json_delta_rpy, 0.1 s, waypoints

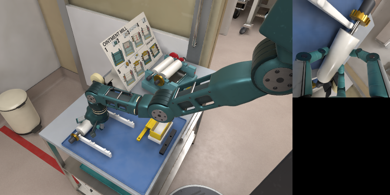R 516 423 52, 53 39 -76, 61 45 65, 56, tips 0 -45 153, 27 16 151, -28 16 151. Base. Camera -151 412 825, 64 -27 -72, -39 -92 0

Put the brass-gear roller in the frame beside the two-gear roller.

{"arm": {"position": {"x": 0.1, "y": 0.1, "z": 2.8}, "rotation": {"roll": -0.1, "pitch": -0.6, "yaw": 0.4}, "grip": 0.21, "thumb": {"thumb_x": 0.0, "thumb_y": 34.2, "thumb_z": -12.0}, "index": {"index_x": -26.6, "index_y": -16.1, "index_z": -13.9}, "middle": {"middle_x": 27.5, "middle_y": -16.0, "middle_z": -14.9}}}
